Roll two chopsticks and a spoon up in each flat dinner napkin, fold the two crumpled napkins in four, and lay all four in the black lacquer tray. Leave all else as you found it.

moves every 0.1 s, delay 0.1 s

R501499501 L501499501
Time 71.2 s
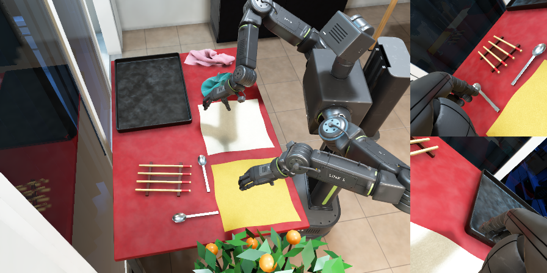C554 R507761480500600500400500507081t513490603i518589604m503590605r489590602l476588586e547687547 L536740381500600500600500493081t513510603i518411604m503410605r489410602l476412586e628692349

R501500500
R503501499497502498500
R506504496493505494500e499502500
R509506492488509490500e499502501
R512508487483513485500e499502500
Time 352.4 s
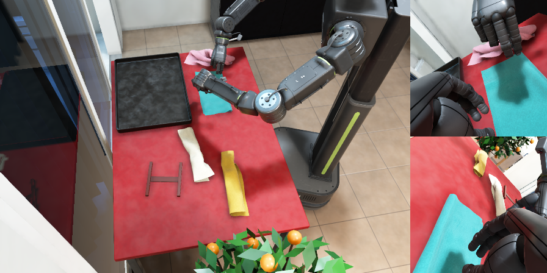C554 R512764541486599494493493400016t513525605i520553605m505554605r492534555l482533550e572699611 L495765511514598510530506405016t513475604i520446605m505447605r491466556l482466549e549708437

R510499493500489502500 L502499506501509501500
R509499494500491501500 L502499505501508501500
R507499496500493501500 L502499504500506501500
R505499497500494501500 L501499503500504500500
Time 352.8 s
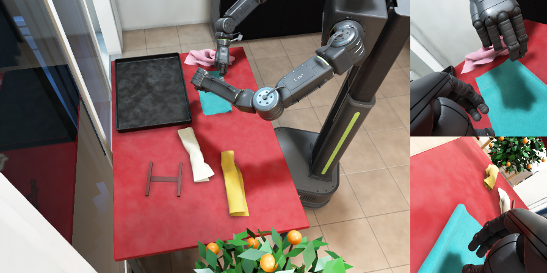C554 R515764538485599493505494400016t513525605i520553605m505554605r492534555l482533550e572700610 L495765513514598510521507402016t513475604i520446605m505447605r491466556l482466549e548709440

L501499501500502500500
R502499499 L501500501500501500500
hold
hold
hold
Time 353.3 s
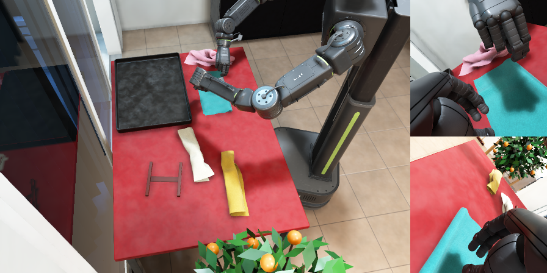C554 R516764538485599492508493401016t513525605i520553605m505554605r492534555l482533550e572700609 L495765514514598510519507402016t513475604i520446605m505447605r491466556l482466549e548709441

hold
hold
hold
R500500500
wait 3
R503502498501499500500t500497500i500503500m500502500 L500501505499499500500t500503500i500497500m500496500
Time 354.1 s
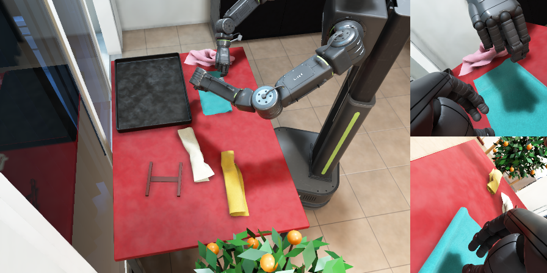C554 R515764538485599492508493401016t513525605i520553605m505554605r492534555l482533550e572701609 L495765514514598510519507402016t513475604i520446605m505447605r491466556l482466549e548709441

R504505496502498500500t500492500i500508500m500508500 L499504509499498500500t500509500i500491500m500490500
R504510493503497500500t500487500i500514500m500513500 L498508515498496501500t500514500i500486500m500486500
R504513492504497499500t500489500m500512500 L497512519498495501500
R505516491504497499500m500507500 L497515520497495501500
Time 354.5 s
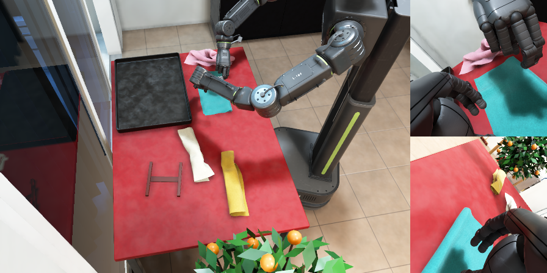C554 R516767536486599495511496401039t513514605i520566605m505566605r492534555l482533550e571701606 L494767518514599508522505403041t513487604i520434605m506434605r491466556l482466549e547710445

R505517491504497500500 L497516520498496500500
R504518493 L498518518498497500500
R503518495t500499500 L498520517499497501500
R502516496 L499521513499498501500
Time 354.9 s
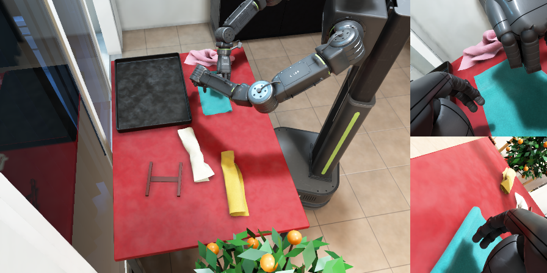C554 R517774533486599498514500401044t513511605i520568605m505568605r492534555l482533550e570704602 L493774524514599507526503404045t513490604i520432605m506432605r491466556l482466549e546713452

R502515497 L500520511
R501512498 L500518508
R501510499 L501515505
R501508499 L501512503
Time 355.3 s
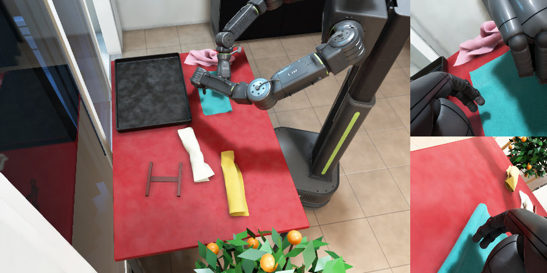C554 R517779532486599498513500401045t513511605i520568605m505568605r492534555l482533550e570707600 L492781527513599506527503404045t513490604i520432605m506432605r491466556l482466549e546715458

R501506499 L502509502
hold
R501501500
hold
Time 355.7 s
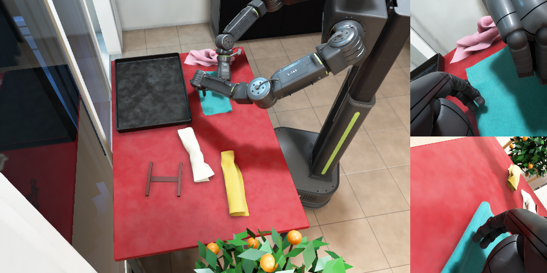C554 R517780532486599498514500401045t513511605i520568605m505568605r492534555l482533550e571708599 L492783528513599506527503404045t513490604i520432605m506432605r491466556l482466549e547717459

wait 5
L501498500
hold
hold
hold
R501502501e498499497 L501501500
R501505500 L500503500
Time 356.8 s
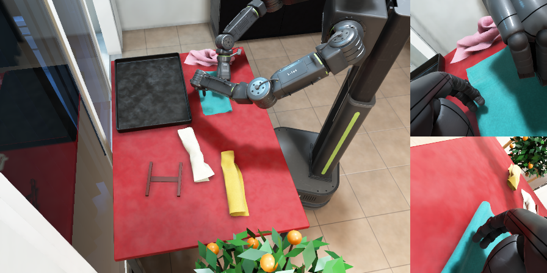C554 R517781532486599498513500401045t513511605i520568605m505568605r492534555l482533550e571708599 L492783528513599506527503404045t513490604i520432605m506432605r491466556l482466549e547716459

R501507500 L500504500
R501508500 L500504500
R501508500 L500504500
R502508500 L500504500
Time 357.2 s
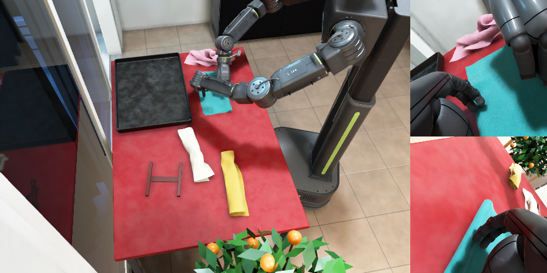C554 R517783532486599498513500401045t513511605i520568605m505568605r492534555l482533550e571709597 L492785528513599507527503404045t513490604i520432605m506432605r491466556l482466549e547717461

R502507500 L500503500
R501505500 L501502500
R501503500 L501501500
R501502501
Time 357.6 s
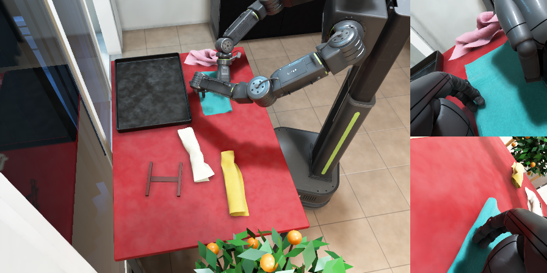C554 R517785532486599498514500401045t513511605i520568605m505568605r492534555l482533550e571711596 L492786528513599506527503404045t513490604i520432605m506432605r491466556l482466549e547717462

hold
hold
Rt500505500i500495500m500495500 Lt500494500i500505500m500505500l501501501
R501502501501500500500
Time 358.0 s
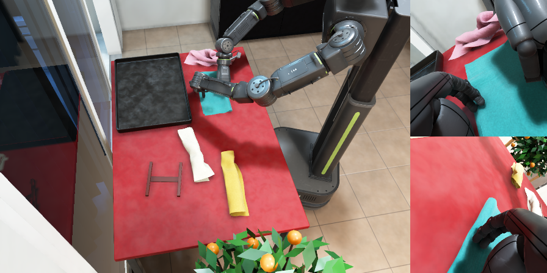C554 R517785532486599497513499401043t513511605i520567605m505567605r492534555l482533550e571711596 L492786527513599506527502404044t513489604i520433605m506433605r491466556l482467550e547717462

Rt500505500m500495500 Li500505500
R501502501t500505500i500495500m500495500 Lt499495500i500504500m500505500
Rm500495500 Li500504500
Rt500505499i501495500m500495500 Lt499496500i500504500m500505500
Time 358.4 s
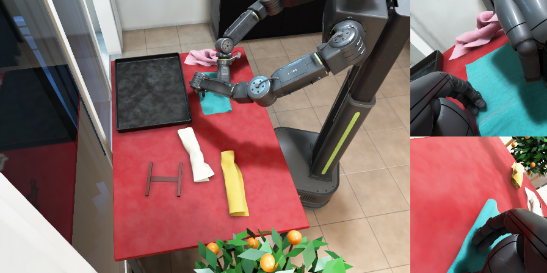C554 R517785532486599498514500401032t513517605i519564605m505560605r492534555l482533550e571711596 L492786527513599506527502404033t513485604i520439605m506439605r491466556l482467550e547717462

Rt500505499m500495500 Lt500496500i500504500m500505500
Rt500505500i500495500m500495500 Lt500495500i500504500m500505500
Ri500495500m500495500 Li500504500m500505500
Rt500503500m500495500 Lt499495500i500504500m500505500
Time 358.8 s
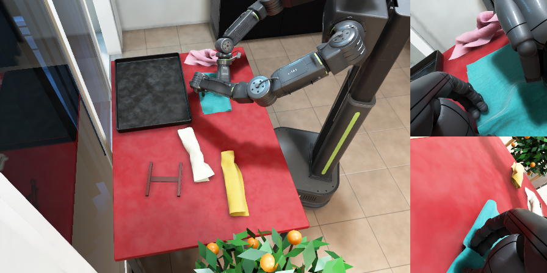C554 R517785532486599498513500401022t513522605i520560605m505554605r492534555l482533550e571711596 L492786527513599506527502404025t513482605i520444605m506445605r491466556l482467550e547717462

Rt500504500i500496500m500495500 Lt499495500i500504500m500505500
Rt500504500i500496500m500495500 Lt499494500i500504500m500505500
Rt500504500i500496500m500495500 Lt500494500i500504500m500505500
Rt500505500i500496500m500495500 Lt500494499i500504500m500505500
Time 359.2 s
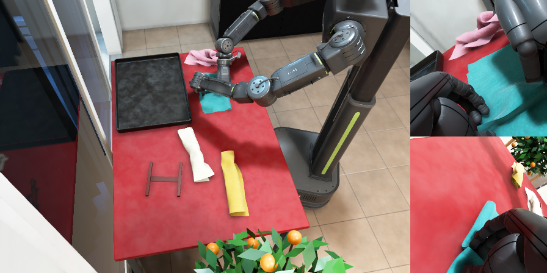C554 R517785532486599498514500401013t512526605i520555605m505548605r492534555l482533550e571711596 L492786527513599506527503404015t513478605i520449605m506451605r491466556l482467550e547717462

Rt500505500i500496500m500495500 Lt500493499i500504500m500505500
Rt500505500i500496501m500495500 Li500504500m500505500
Rt500506500i500496501m500494500 Lt500495500i500504500m500505500
Rt500507499i500495500m500494499 Lt500496500i500504500m500505500
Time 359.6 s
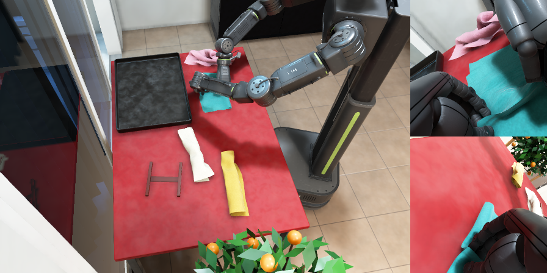C554 R517785532486599498514500401005t512529605i520550606m506543606r492534555l482533550e571711596 L492786528513599506527503404005t513472604i520454605m506456605r491466556l482467550e547717462

Rt501508499i500494499m500494499 Lt500495500i500505500m500505500
Ri500494500m499497499 Lt500494500i500505500m499501500
Rt500504499i500494500 Lt500496499i499506499
Ri500493499 Lt500494499i499504499m499503499
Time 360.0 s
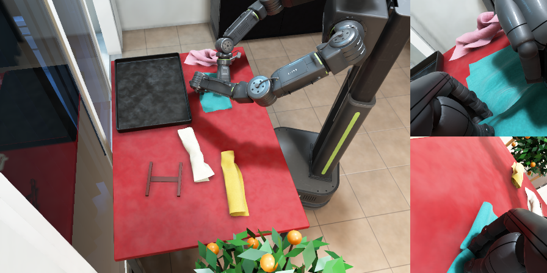C554 R517785532486599498514500401002t512530606i520545606m505543607r492534555l482533550e571711596 L492785528513599507527503404002t513472606i521457606m505457606r491466556l482467550e547717462

Rt501507498i500495498m500496498 Lt500490497i498504499m500507498r500500499l500500499
Rt501512497i499496498m500494497l500500499 Lt501485496i498505498m499508497r500500497l500500498
Rt502517495i498495498m499492496r500500497l500500498 Lt501484495i498506498m499508497
Rt502518495l501500498 Ll501500498
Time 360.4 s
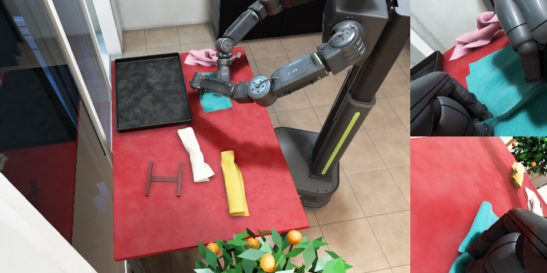C554 R517785532486599498514500401000t512529606i520542605m506543607r492534554l482533549e571711596 L492785528513599506527503404000t513471605i520458605m505460606r491466553l482467548e547717462

Rt502518494i498495498l501500498 Lr500500498l501500498
Rr500500498l501501498 Lm499507496r500500498
Ri499495498m500491496r500500498 Lr500500498l500500498
Rr500500498l500500498 Lr500500498l500500498
Rr500500498l500500498 Lr500500498
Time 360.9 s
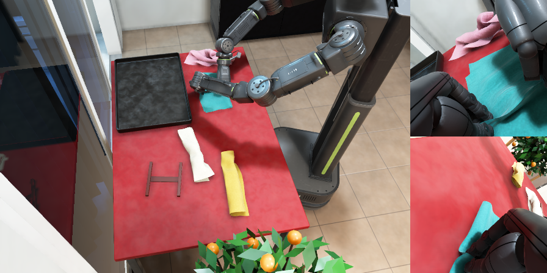C554 R517785532486599498513500401000t512529606i520542605m506542607r492534551l483534546e571711596 L492785528513599506527503404000t512471605i520459605m504461606r492466551l482467546e547717462

Rr500500498 Lr500500498l500499498
Rt502519494r500501498l500500498 Lr500499498
Rl500501499
Rr500501499l500501499 Lr500499499l500499499
Rr500501499 Lr500499499
R501500501l500501499 L501499500
R501495501 L501495500500501500500r500499499
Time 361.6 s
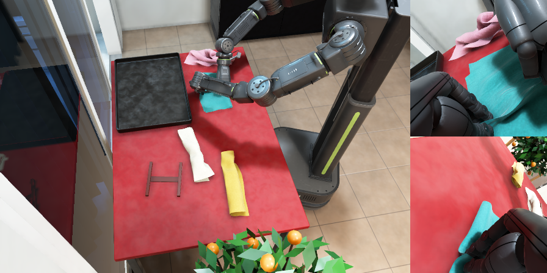C554 R517785532486599498514500401000t512529606i520541605m507542607r492535548l482534543e571711596 L492785528513599506527503404000t512471605i520459605m504461606r492465548l482465543e547717462

R501490500r499501499 L501489500500502500500
R502485500 L501484500500503500500
R502482499 L502482499500503500500
R502482500 L502482499500503500500e494490495
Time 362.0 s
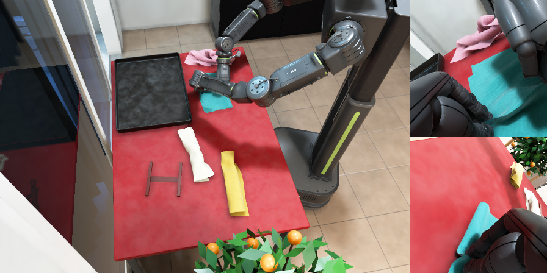C554 R517782532486599498513500401000t512529606i520541605m507543607r491536547l482535543e570708598 L491782528513599506525503403000t512471605i520459605m504461606r492464547l482465543e546716460

R501482500 L501482500500503500500
R501482500 L500482500500503500500
R501483499 L500483500500503500500
R502483499e496489503 L501483500
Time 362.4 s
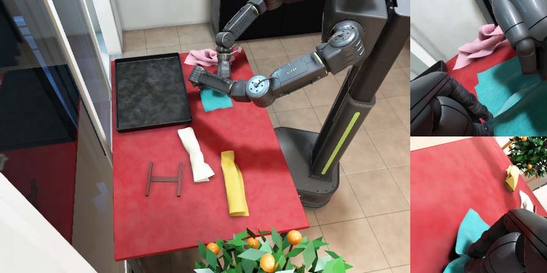C554 R517776532486599498513500401000t512529606i520541605m507543607r491536547l482535543e570705601 L491776527513599506522503402000t512471605i520459605m504461606r492464547l482465543e544713458

R502485500 L501484500500502500500
R502487500 L501487500500502500500
R501491500 L501491500
hold
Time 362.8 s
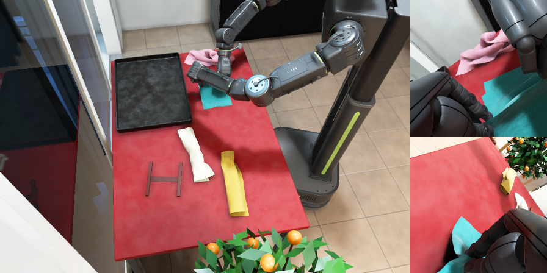C554 R517771532486599498513500401000t512529606i520541605m507543607r491536547l482535543e569702602 L491771527513599505519503402000t512471605i520459605m504461606r492464547l482465543e544711457

L501497500
hold
hold
hold
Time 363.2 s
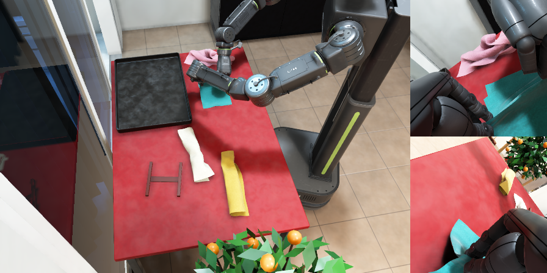C554 R517770531486599498513500401000t512529606i520541605m507543607r491536547l482535543e569702602 L491770527513599505519503402000t512471605i520459605m504461606r492464547l482465543e544711457

hold
R502494500 L501494500
R502489500 L501489500
R501483500i499496498 L501483499
R502480499 L502480499
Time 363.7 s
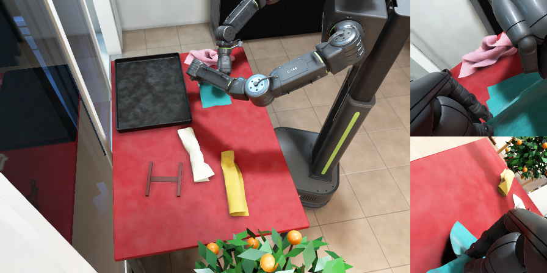C554 R517768531486599498513500401000t512529606i520540605m507543607r491536547l482535543e569700603 L491768527513599505519503402000t512471605i520459605m504461606r492464547l482465543e543709456

R502478499 L502478499
R502477498 L502477498
R501478498 L502477498
R502478497e496487501 L502478497
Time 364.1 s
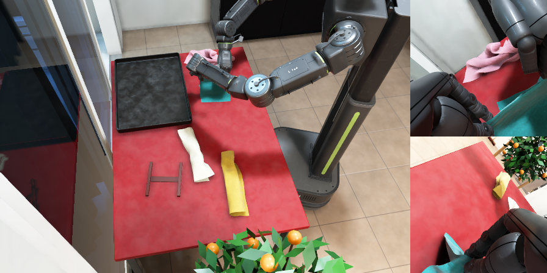C554 R517760531486599498513500401000t512529606i520540605m507543607r491536547l482535543e568697605 L491760527513599505519503402000t512471605i520459605m504461606r492464547l482465543e543707452

R502479495 L502479495
R503479493 L503479493
R503480490 L503480490
R504481489 L504482488
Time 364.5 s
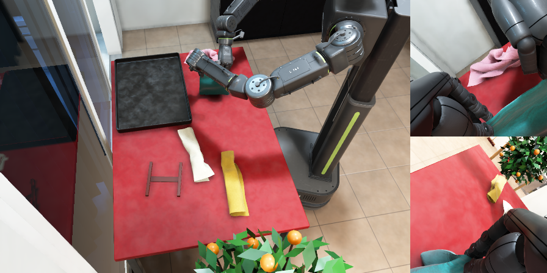C554 R518753529486599498513500401000t512529606i520540605m507543607r491536547l482535543e567692605 L492753524513599505519503402000t512471605i520459605m504461606r492464547l482465543e542704449

R504483487 L504483487
R505485486 L505484486
R505487484 L505487484
R505489482 L505489482
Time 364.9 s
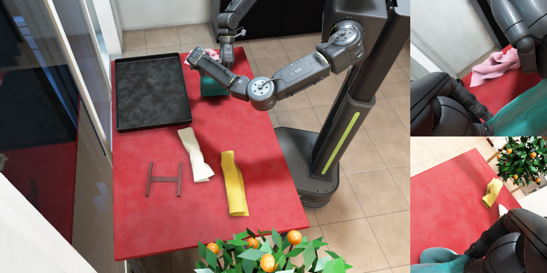C554 R519748524486599498514500401000t512529606i520540605m507543607r491536547l482535543e565689603 L493748520513599505519503402000t512471605i520459605m504461606r492464547l482465543e543702443

R505492480 L505493481
R506495480e494495487 L505495480
R506497480 L506496480
R506497481 L506497480e505495485
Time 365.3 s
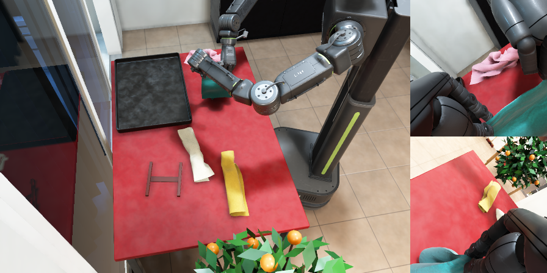C554 R520746517486599498513500401000t512529606i520540605m507543607r491536547l482535543e563688599 L494746513513599505519503402000t512471605i520459605m504461606r492464547l482465543e546701438

R505498482 L506497482
R505498484 L504498484
R504499487 L504499487
R504499491 L503500491
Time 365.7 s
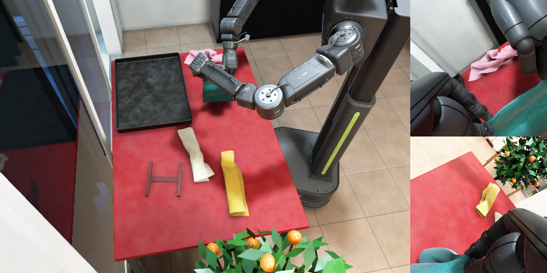C554 R521746511486599499513500401000t512529606i520540605m507543607r491536547l482535543e562687595 L495746507513599506519503402000t512471605i520459605m504461606r492464547l482465543e548700433

R503499495
L502499498
hold
hold
